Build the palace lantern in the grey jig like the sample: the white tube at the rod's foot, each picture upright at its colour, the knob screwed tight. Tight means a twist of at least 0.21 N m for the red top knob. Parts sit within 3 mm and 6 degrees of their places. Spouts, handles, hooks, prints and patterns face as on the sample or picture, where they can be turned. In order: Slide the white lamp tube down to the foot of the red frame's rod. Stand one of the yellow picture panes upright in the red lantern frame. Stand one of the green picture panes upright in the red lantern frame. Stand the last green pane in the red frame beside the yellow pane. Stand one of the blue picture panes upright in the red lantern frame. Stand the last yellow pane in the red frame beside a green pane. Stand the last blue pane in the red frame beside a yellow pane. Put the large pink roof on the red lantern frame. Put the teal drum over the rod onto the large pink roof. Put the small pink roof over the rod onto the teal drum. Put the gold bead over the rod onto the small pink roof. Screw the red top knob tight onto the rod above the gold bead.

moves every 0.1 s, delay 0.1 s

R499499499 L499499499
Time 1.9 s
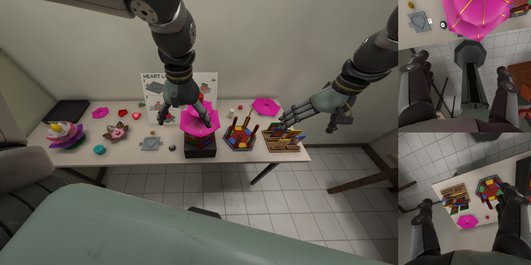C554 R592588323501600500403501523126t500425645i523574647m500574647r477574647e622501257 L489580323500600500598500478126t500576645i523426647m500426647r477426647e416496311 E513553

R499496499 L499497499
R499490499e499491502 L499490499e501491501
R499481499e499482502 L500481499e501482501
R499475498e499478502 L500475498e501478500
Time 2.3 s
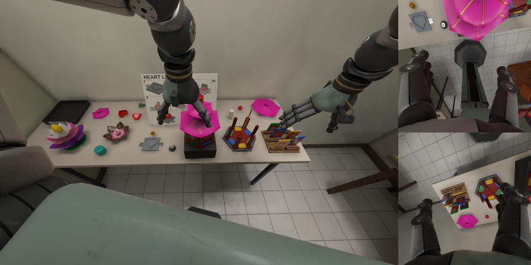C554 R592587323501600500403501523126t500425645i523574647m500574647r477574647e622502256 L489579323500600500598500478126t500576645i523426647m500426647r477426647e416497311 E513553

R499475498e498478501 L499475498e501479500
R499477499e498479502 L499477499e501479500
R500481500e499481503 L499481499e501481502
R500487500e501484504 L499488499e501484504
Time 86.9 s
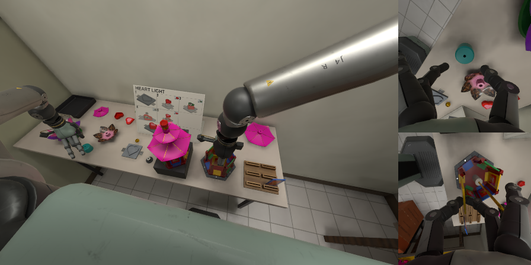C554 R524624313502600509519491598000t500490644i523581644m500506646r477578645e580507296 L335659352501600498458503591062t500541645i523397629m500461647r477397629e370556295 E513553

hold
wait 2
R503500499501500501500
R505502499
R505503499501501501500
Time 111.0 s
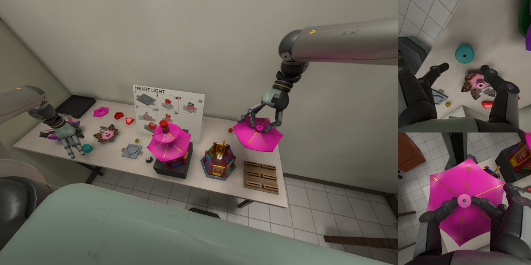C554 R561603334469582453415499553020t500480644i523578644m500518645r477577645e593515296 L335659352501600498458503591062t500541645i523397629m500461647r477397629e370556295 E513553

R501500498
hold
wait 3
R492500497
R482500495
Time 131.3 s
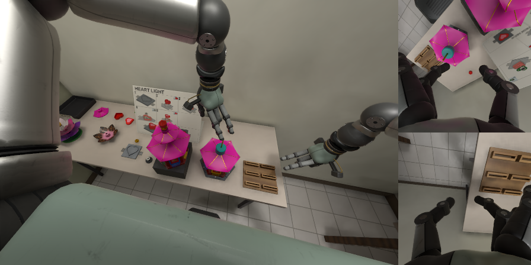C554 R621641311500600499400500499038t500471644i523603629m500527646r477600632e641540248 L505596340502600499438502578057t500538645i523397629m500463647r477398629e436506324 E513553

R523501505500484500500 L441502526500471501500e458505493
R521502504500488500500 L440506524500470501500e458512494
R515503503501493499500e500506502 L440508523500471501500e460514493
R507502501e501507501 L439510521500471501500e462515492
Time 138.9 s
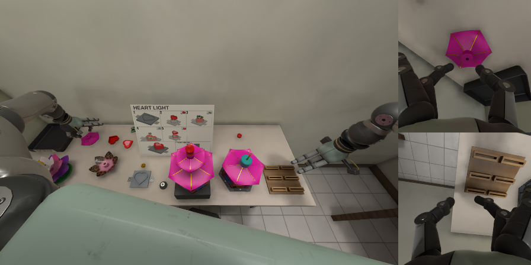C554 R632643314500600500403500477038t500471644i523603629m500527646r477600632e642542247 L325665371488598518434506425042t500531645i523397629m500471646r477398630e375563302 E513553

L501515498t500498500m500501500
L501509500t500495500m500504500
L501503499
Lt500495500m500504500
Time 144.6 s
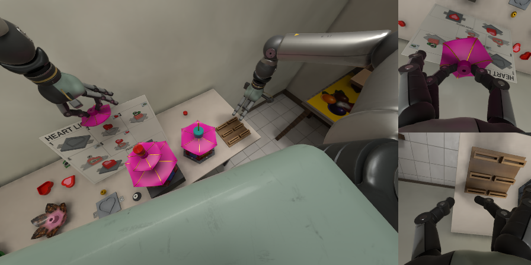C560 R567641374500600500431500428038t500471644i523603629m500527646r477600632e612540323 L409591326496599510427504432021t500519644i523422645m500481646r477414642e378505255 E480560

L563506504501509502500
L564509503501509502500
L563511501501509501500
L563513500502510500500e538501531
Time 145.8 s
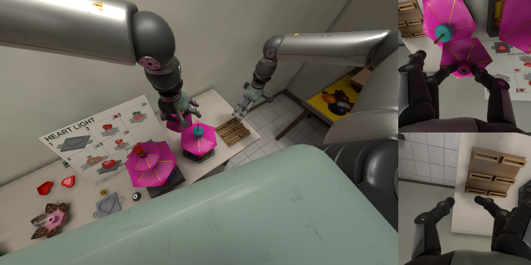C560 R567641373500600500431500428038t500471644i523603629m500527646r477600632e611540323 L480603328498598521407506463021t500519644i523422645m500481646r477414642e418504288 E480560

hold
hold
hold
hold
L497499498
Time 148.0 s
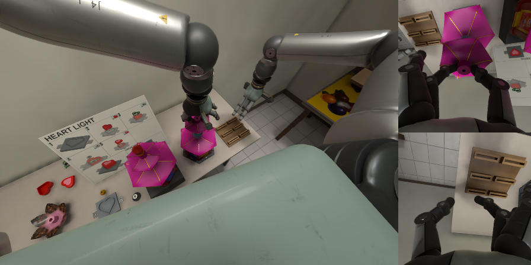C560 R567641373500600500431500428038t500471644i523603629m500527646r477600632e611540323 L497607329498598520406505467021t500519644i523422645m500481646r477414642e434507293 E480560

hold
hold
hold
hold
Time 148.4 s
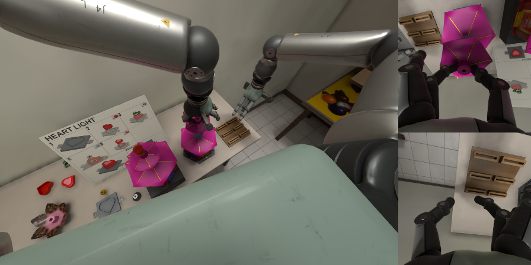C560 R567641373500600500431500428038t500471644i523603629m500527646r477600632e611540323 L498608329498598521406505467021t500519644i523422645m500481646r477414642e435507294 E480560

L499500498
L499502498
L499504499
L500505499
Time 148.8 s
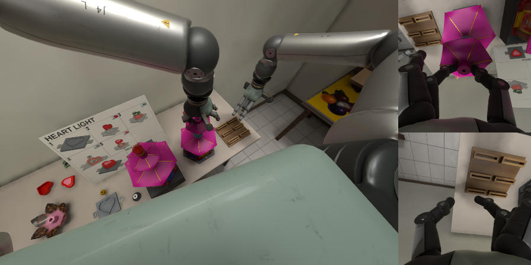C560 R567641374500600500431500428038t500471644i523603629m500527646r477600632e611540323 L498608329498598521406505467021t500519644i523422645m500481646r477414642e435507294 E480560

L500504498
L499504498
L499503499
hold
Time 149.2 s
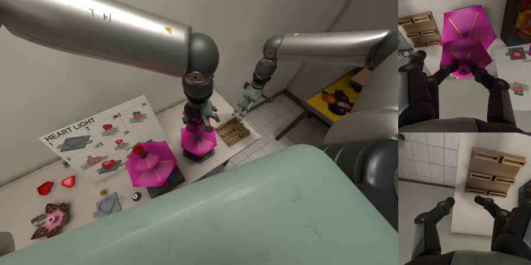C560 R567641373500600500431500428038t500471644i523603629m500527646r477600632e611540323 L498611329498598521406505467020t500519644i523422645m500481646r477414642e435509295 E480560

hold
hold
L499509498
L499519498
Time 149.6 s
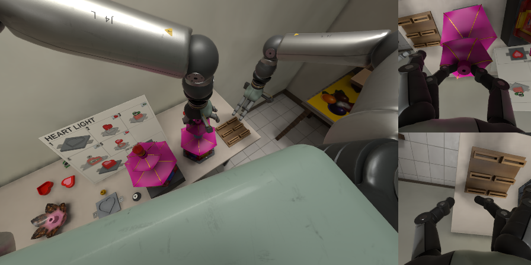C560 R567641373500600500431500428038t500471644i523603629m500527646r477600632e611540323 L498611329498598521406505467020t500519644i523422645m500481646r477414642e436509295 E480560

L499523498499500500500
L499522498
L499516497t500482493e505509504
L499508497t500487495m500522491
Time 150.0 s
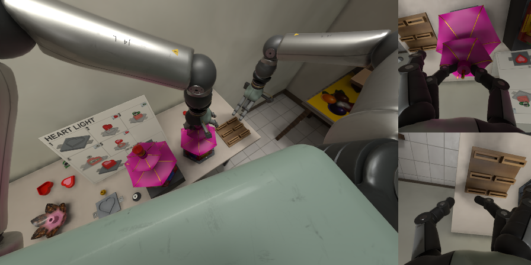C560 R567641373500600500431500428038t500471644i523603629m500527646r477600632e611540323 L498622329498598520406505467020t500519644i523422645m500481646r477414642e437515298 E480560

L499504498t500495499m500508498
Lt500501500m500500501
Lm500499500
Lt500501500
Lt500501500m500500499
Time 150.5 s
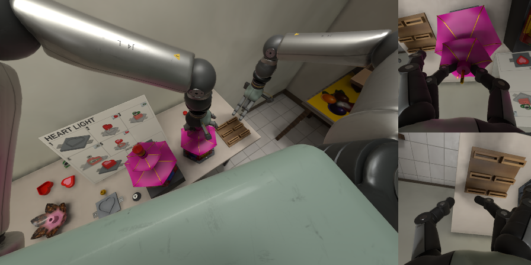C560 R567641374500600500431500428038t500471644i523603629m500527646r477600632e611540323 L498623329498598520406505467024t500520645i523422645m500478647r477414642e438516298 E480560

Lt500504500m500499499
Lt500509500i500492496m500495499r500495496
Lt500510500i500485491m500494500r500491494
Lt500507500i500484491m500495500r500487491
L499497498t500503500i500485490m500498500r500489492
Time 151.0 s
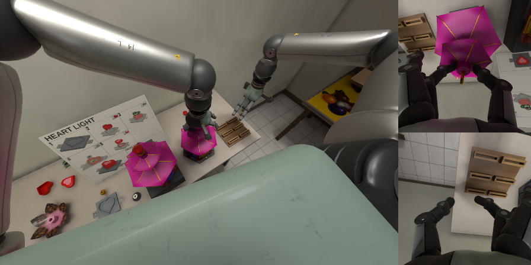C560 R567641373500600500431500428038t500471644i523603629m500527646r477600632e611540323 L498623329498598520406505467034t500526645i523416642m500474646r477411640e438516298 E480560

L499488498i500489492
L499477499t500499500i500492494m500501500r500496497
L493467500r500496497
L484461502i500497497r500497497
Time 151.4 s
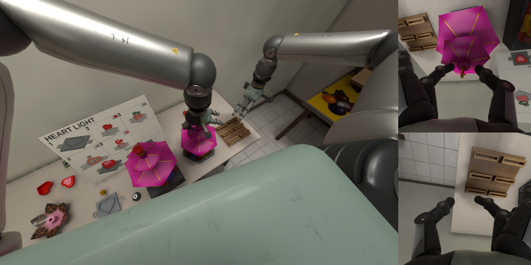C560 R567641373500600500431500428038t500471644i523603629m500527646r477600632e611540323 L498618329498598520406505467039t500529645i523400632m500472646r477401632e436513297 E480560

L469468504499499500500t500498500i500500499m500503500e473481486
L455480506498498500500t500494499i500501501m500509498r500501501e465487486
L448489504497499500500t500499500i500497498m500501500r500499499e461494486
L445492502498499500500i500497498m500498501e458497484
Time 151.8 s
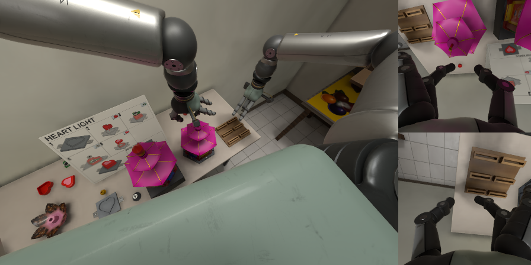C560 R567641374500600500431500428038t500471644i523603629m500527646r477600632e611540323 L485605331498598519406505466034t500527644i523401633m500475646r477398630e424505291 E480560

L447494498498499500500t500502501i500496497e460499482
L446496495498498500500r500497498e461500480
L447498491498498500500e462501478
L447499488498499500500r500497497e462502476
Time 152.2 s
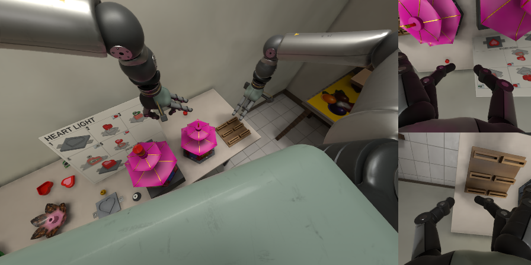C560 R567641373500600500431500428038t500471644i523603629m500527646r477600632e612540323 L462603331498599515407504464036t500527645i523398630m500474647r477400631e406504282 E480560

L448501485498499500500r500499499e464504475
L449503483498498500500i500498498e466505473
L450505480e468507471
L452505478498499500500e469508469
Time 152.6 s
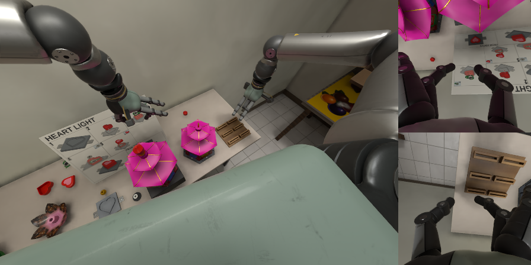C560 R567641374500600500431500428038t500471644i523603629m500527646r477600632e612540323 L439604325499599512408503462036t500528645i523399631m500474647r477397629e389506270 E480560

L453507474498499500500e470510467
L455509472498498501500e472511467
L456512470498498501500e474514466
L459514468498499500500e476516465
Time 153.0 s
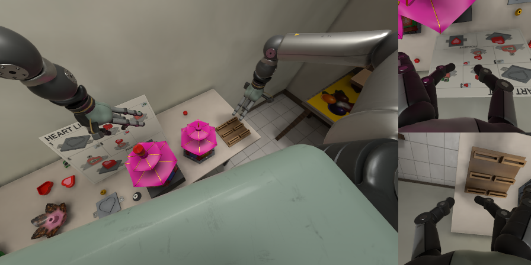C560 R567641374500600500431500428038t500471644i523603629m500527646r477600632e612540323 L419607314499600510408502460036t500528645i523399631m500474647r477397629e375510255 E480560

L462517466498499500500e477519464
L465519465498499500500e480520465
L466522464498498500500
L469525464498498500500
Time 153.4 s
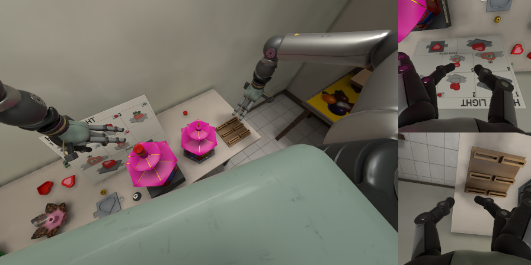C560 R567641374500600500431500428038t500471644i523603629m500527646r477600632e612540323 L402615300499600507409502459036t500528645i523399631m500474647r477397629e365518238 E480560

L474530465498499500500e486534467
L477533465498499500500e489536468
L480537468498499500500e492537472
L484540472498498500500e495534478
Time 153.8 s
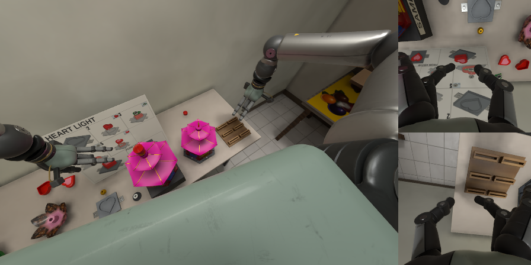C560 R567641374500600500431500428038t500471644i523603629m500527646r477600632e612540324 L390628285500600504410502457036t500528645i523399631m500474647r477397629e358533221 E480560

L488544476e498532485
L491546481499499501500e498527491
L494544486e499521499
Re500502501 L497539492500500500500e500517504
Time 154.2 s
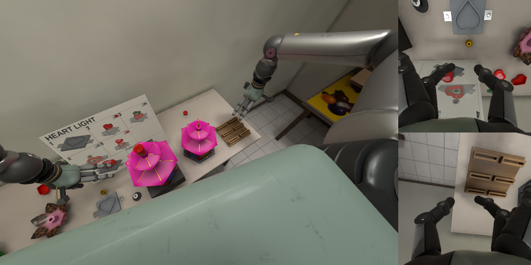C560 R567641374500600500431500428038t500471644i523603629m500527646r477600632e612540324 L384647275500600501411500455036t500528645i523399631m500474647r477397629e357547213 E480560

L499527496e500511505
L500515497e501505505
L501507498e500502503
L501502499e501502503
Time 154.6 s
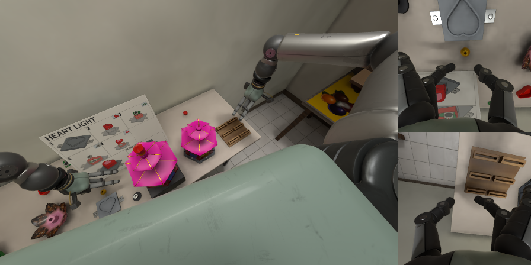C560 R567641374500600500431500428038t500471644i523603629m500527646r477600632e612541323 L383660272500600500411500455036t500528645i523399631m500474647r477397629e357552214 E480560

L500501499
L500500499
hold
hold
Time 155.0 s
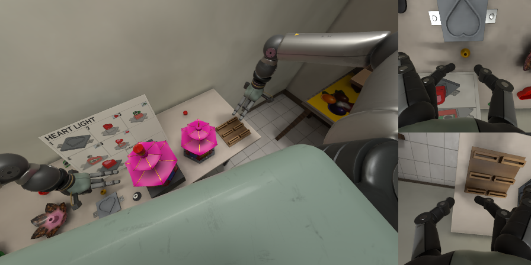C560 R567641374500600500431500428038t500471644i523603629m500527646r477600632e612541323 L383661272500600501411500455036t500528645i523399631m500474647r477397629e357552214 E480560

hold
hold
L502499499
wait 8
L501508495499499500500
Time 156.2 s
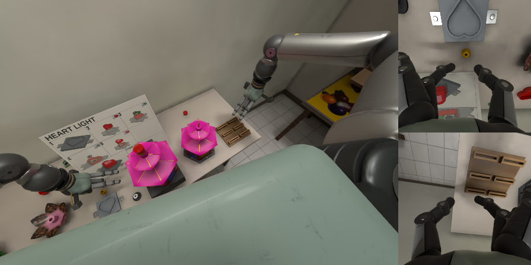C560 R567641374500600500431500428038t500471644i523603629m500527646r477600632e612541324 L384661272500600501411500455036t500528645i523399631m500474647r477397629e357552214 E480560

L502517491
L501520492e501510502
L501519495
L501517497
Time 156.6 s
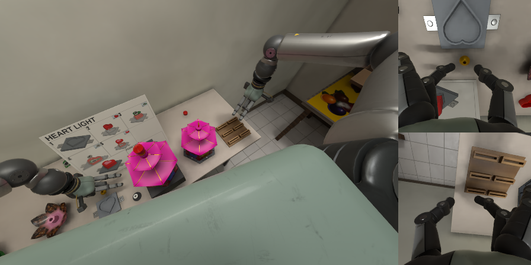C560 R567641374500600500431500428038t500471644i523603629m500527646r477600632e612541324 L384668270500600499411500454036t500528645i523399631m500474647r477397629e357555215 E480560

L500514499t500498500i500498498m500502500
L501509499t500494500m500505500
hold
L500500499t500495500i500498498m500505500
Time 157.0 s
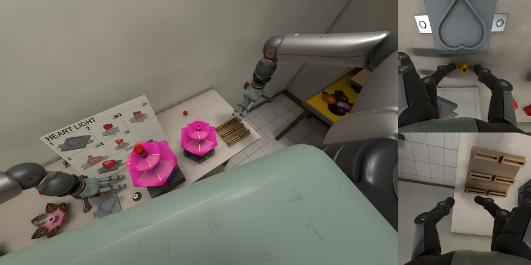C560 R567641374500600500431500428038t500471644i523603629m500527646r477600632e612541324 L384674269500600499411500454031t500525645i523399631m500476647r477397629e357557217 E480560

Lt500495500m500505500
Lt500495500m500505500
Lt500495500m500505500
Lt500498499m500504499
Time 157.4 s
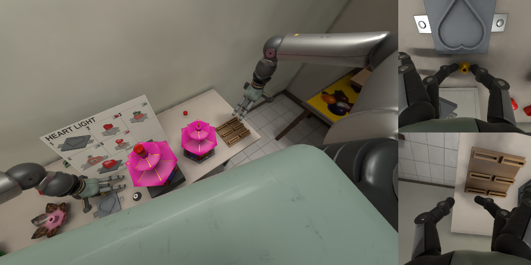C560 R567641374500600500431500428038t500471644i523603629m500527646r477600632e612541324 L384674269500600500411500454022t500521645i523400632m500481647r477397629e357557217 E480560

Lt500494498i500499499m500511496r500504503
Lt500489495i500503502m500518492r500506505
Lt500487495i500506505m500520492r500506505
L500498499t500486495i500507505r500506505
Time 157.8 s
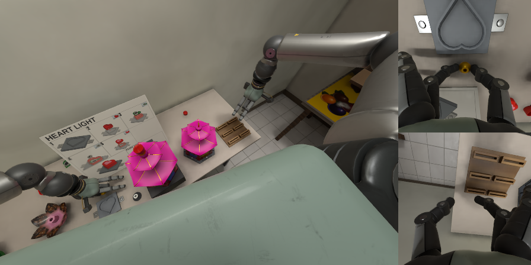C560 R567641374500600500431500428038t500471644i523603629m500527646r477600632e612541324 L384674269500600500411500454019t500520645i523403634m500483646r477401632e357557217 E480560

L500489499i500505503r500506505
L501477500i500504503r500507505
L501464502t500487495i500506504r500507504
L502454504i500507504r500507504
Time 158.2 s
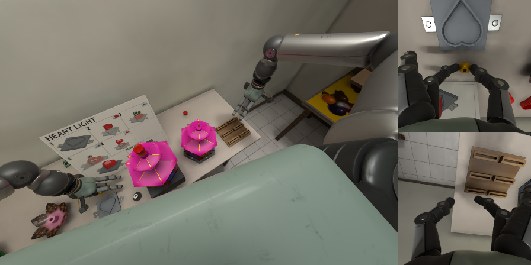C560 R567641374500600500431500428038t500471644i523603629m500527646r477600632e612541324 L385667270500600500411500454019t500519645i523409639m500482646r477408638e357556215 E480560

L504449509i500503502r500507504
L506451514i500502501r500507504
Re499500501 L509453521i500502501r500507504e499484520
L513455526i500501501r500506503e500481530
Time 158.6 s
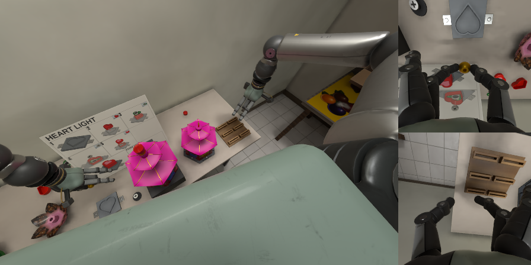C560 R567641374500600500431500428038t500471644i523603629m500527646r477600632e612541324 L386645275500600500411500454019t500519645i523414642m500482646r477416642e357551212 E480560

L516459529i500502501r500505502e502476537
L520462533e505468543
L523467534500501500500i500498499e509460544
L526471535i500500499e515458546
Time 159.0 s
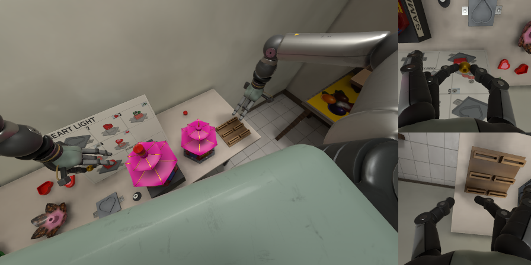C560 R567641374500600500431500428038t500471644i523603629m500527646r477600632e612541323 L394628289500600500411500454019t500519645i523417643m500482646r477422645e357540227 E480560

L529474535e518464545
L531477534i500499499
L535480534500500499500i500503501e523476543
L537483532i500505502e529474543
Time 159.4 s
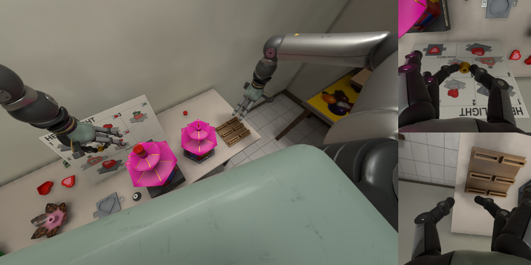C560 R567641374500600500431500428038t500471644i523603629m500527646r477600632e612541323 L407617304500600500411499455019t500519645i523416642m500482646r477423645e365525246 E480560

L539485530e529480540
L542487529e530488539
L544489526e531492538
L545490524e532493535
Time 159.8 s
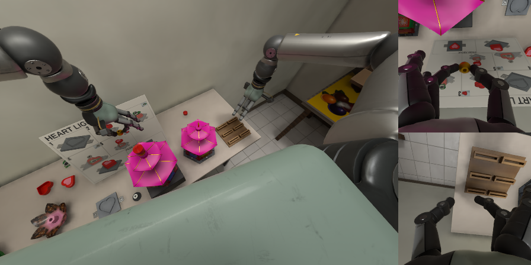C560 R567641374500600500431500428038t500471644i523603629m500527646r477600632e612541323 L425611318500600500411500455019t500519645i523421644m500482646r477423645e377515264 E480560

L547491521
L548493518
L549494515
L550495512e538498527
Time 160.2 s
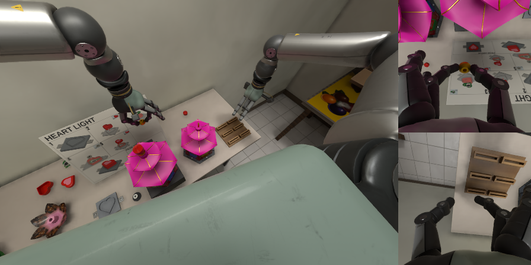C560 R567641374500600500431500428038t500471644i523603629m500527646r477600632e612541323 L446607328500600500411500455019t500519645i523421644m500482646r477423645e392513278 E480560

L550496508500501499500e539497523
L552497506
L553498503
L551499499501500500500
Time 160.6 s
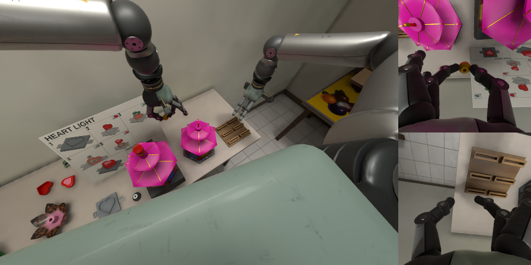C560 R567641373500600500431500428038t500471644i523603629m500527646r477600632e612541323 L469606332500600499410500456019t500519645i523421644m500482646r477423645e409512289 E480560

L550499496
L545500495
L535501494e529501507
L522502494
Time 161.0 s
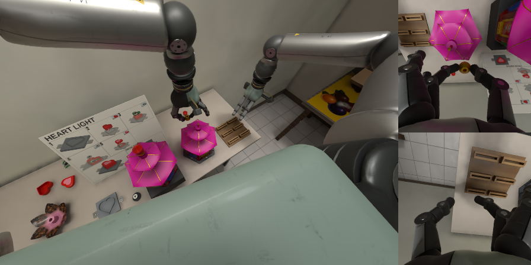C560 R567641373500600500431500428038t500471644i523603629m500527646r477600632e611541323 L490606331500600500410500456019t500519645i523421644m500482646r477423645e426514296 E480560

L510501496
L502500498
hold
hold
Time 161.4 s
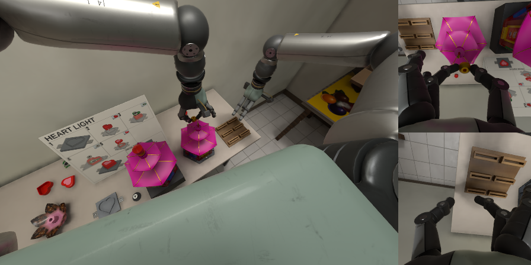C560 R567641373500600500431500428038t500471644i523603629m500527646r477600632e611541323 L494607330500600500410500456019t500519645i523421644m500483646r477423645e431514297 E480560

hold
hold
L499499498
L498499498
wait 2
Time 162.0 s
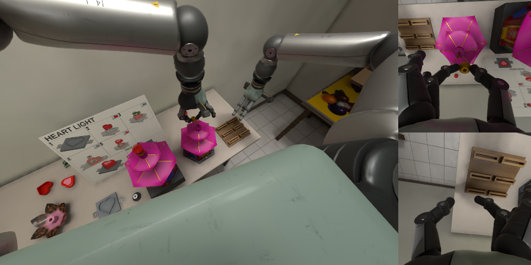C560 R567641373500600500431500428038t500471644i523603629m500527646r477600632e611541323 L494607330500600500410500455019t500519645i523421644m500483646r477423645e431514297 E480560

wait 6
L500500498
L502501498
L504502498
L504503498
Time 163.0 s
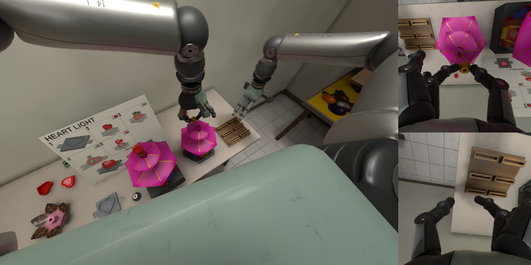C560 R567641373500600500431500428038t500471644i523603629m500527646r477600632e612541323 L494607330500600500410500456019t500519645i523421644m500483646r477423645e431514297 E480560

L504503498
L504502498
L504502498
L504503498
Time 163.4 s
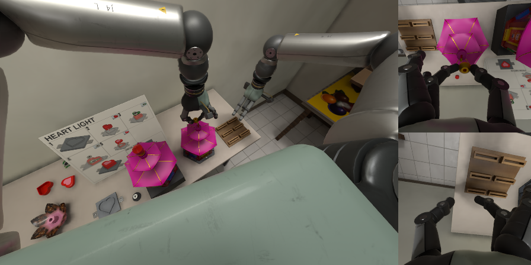C560 R567641373500600500431500428038t500471644i523603629m500527646r477600632e611541323 L496609330500600500410500455019t500519645i523421644m500483646r477423645e433515297 E480560

L503503498
L503503498
L502503499
L500504499
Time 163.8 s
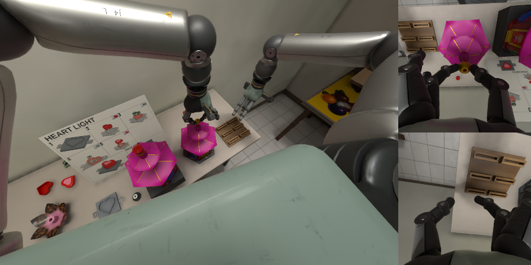C560 R567641373500600500431500428038t500471644i523603629m500527646r477600632e611541323 L498610329500600500410500456019t500519645i523421644m500483646r477423645e435516298 E480560

L500504498
L500505498
L499505498
L499505498
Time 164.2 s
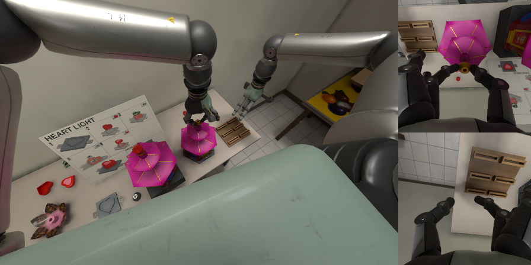C560 R567641373500600500431500428038t500471644i523603629m500527646r477600632e611541323 L498613330500600500410500456019t500519645i523421644m500482646r477423645e435517299 E480560

L499504498
L500505498
L500505498
L499505498
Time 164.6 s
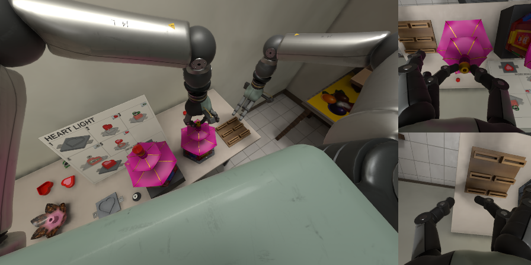C560 R567641373500600500431500428038t500471644i523603629m500527646r477600632e611541323 L498615329500600500410500456019t500519645i523421644m500482646r477423645e435519299 E480560

L499505498
L499505498
L499505498
L499505498
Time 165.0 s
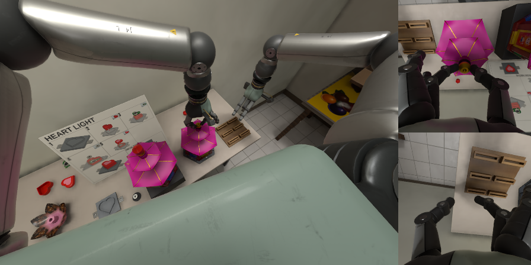C560 R567641373500600500431500428038t500471644i523603629m500527646r477600632e611541323 L498618330500600500410500456019t500519645i523421644m500482646r477423645e435521300 E480560

L499503499
L499498498
hold
hold
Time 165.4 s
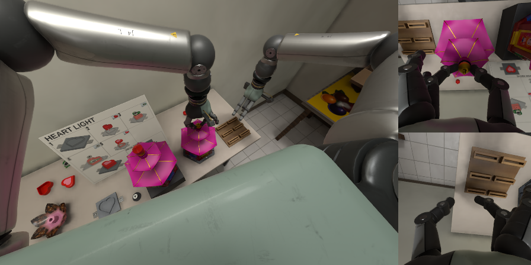C560 R567641373500600500431500428038t500471644i523603629m500527646r477600632e611541323 L498619330500600500410500456019t500519644i523421644m500482646r477423645e435521300 E480560

hold
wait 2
Lt500491497m500514495
Lt500497499m500504499
Lt500501500m500499500
